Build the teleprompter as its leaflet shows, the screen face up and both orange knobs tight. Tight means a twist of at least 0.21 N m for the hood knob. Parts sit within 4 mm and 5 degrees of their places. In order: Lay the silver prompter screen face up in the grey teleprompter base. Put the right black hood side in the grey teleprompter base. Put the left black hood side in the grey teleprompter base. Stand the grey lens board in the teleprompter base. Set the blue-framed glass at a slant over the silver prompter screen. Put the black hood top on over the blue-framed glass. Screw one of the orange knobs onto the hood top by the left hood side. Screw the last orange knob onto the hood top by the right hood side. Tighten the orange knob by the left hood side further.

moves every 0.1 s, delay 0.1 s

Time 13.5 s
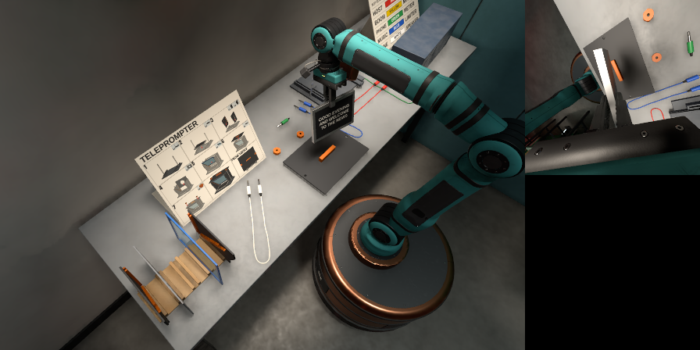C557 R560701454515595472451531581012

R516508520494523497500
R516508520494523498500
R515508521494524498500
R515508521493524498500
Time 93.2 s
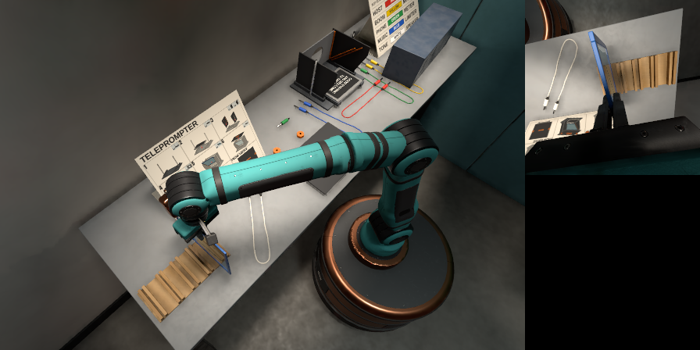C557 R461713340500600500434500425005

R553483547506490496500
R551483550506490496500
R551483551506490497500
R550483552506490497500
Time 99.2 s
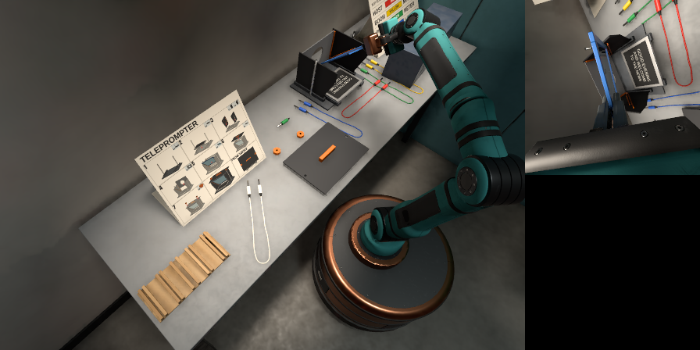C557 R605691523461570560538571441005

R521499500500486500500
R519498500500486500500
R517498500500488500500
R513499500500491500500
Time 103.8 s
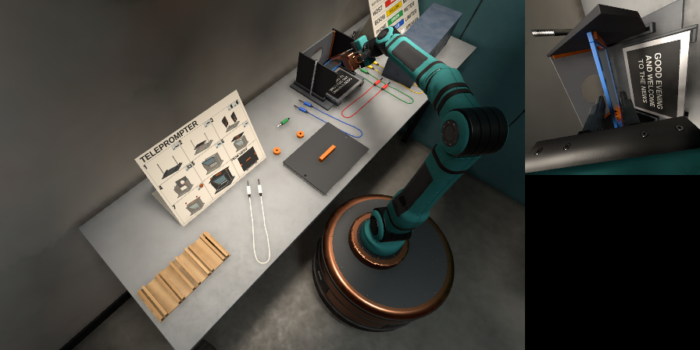C557 R590726546449571549551571451027

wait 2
R507489493
R513481488499500499500
R517476486494500495500
R516479490489500489500
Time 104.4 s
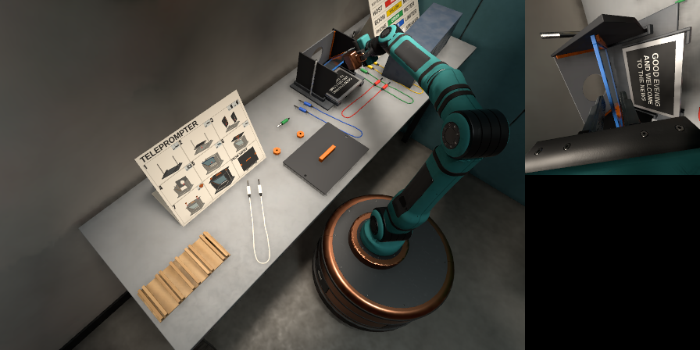C557 R593722544450571549551570450027

R513482497485500484500
R509483501484500482500
R506482504483500482500
R504481505483500482515
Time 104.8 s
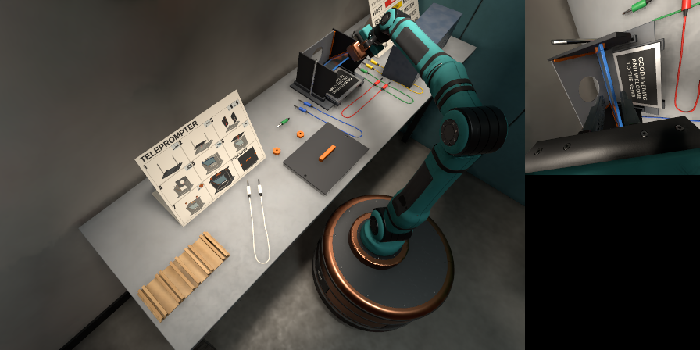C557 R597717543462585536561552441027

R503480506483500481500
R502480506483500481500
R502481506483500482500
R502481506483500483500
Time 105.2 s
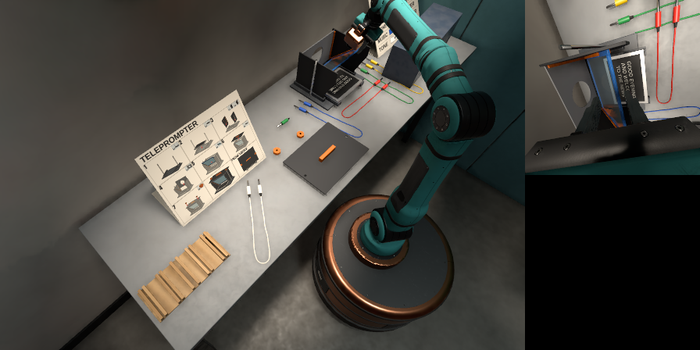C557 R598710546481596518569526433042

R502483505485500485500
R501485504488500487500
R501490502492500491500
hold
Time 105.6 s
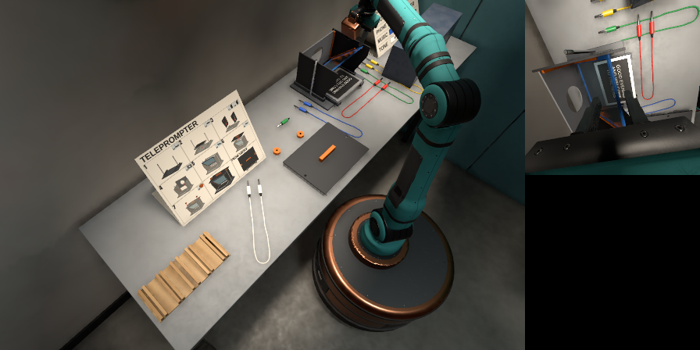C557 R598705548497600502572504431042

hold
hold
hold
R498504487
R497509473
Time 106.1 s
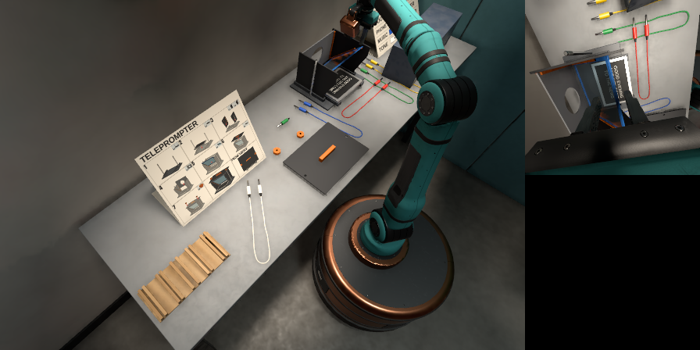C557 R598705548500600500572500431042

R495514455
R494518443
R493521437
R492523433
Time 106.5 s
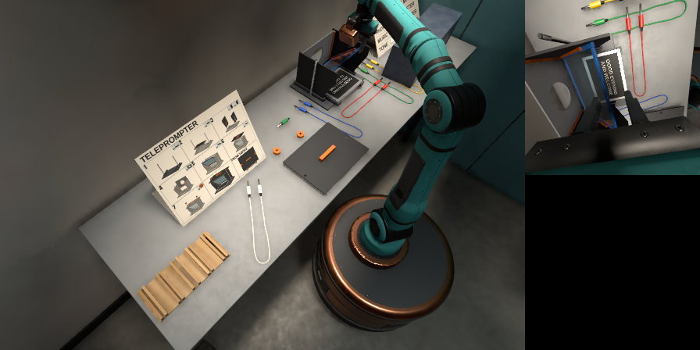C557 R597709537500600500572500431042

R490523433
R488524433
R485524434
R483524434
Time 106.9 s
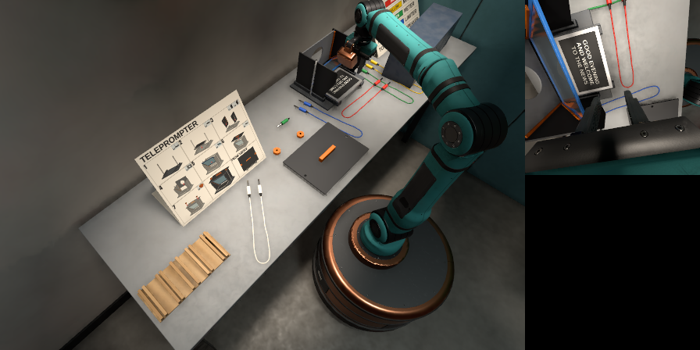C557 R593717515500600500572500431042

R481524435
R479524435
R476524436
R475524437
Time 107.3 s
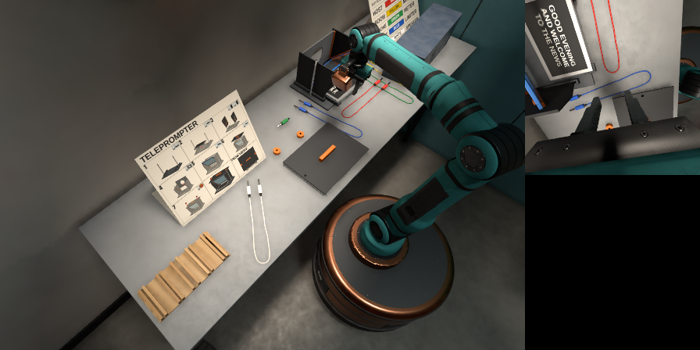C557 R587726494500600500572500431042

R474524437
R474524438
R474524437
R474524438
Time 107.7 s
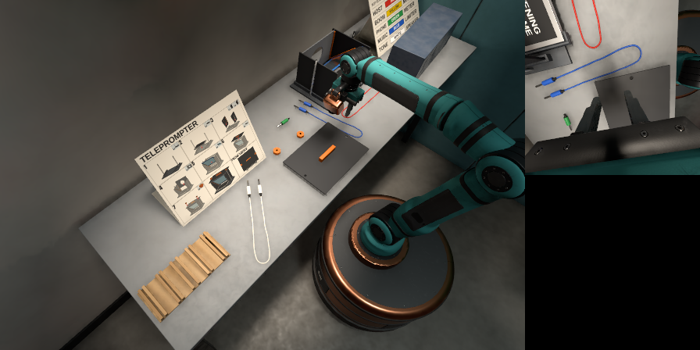C557 R578734473501600501572500431042

R475524438
R476523440
R479520448
R483516458
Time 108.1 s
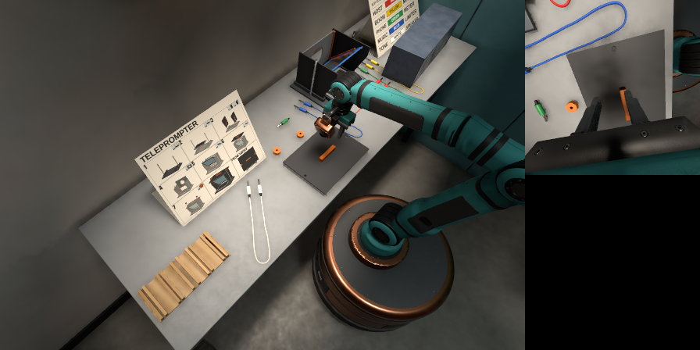C557 R570742453501600501572500431042

R489510473
hold
hold
hold
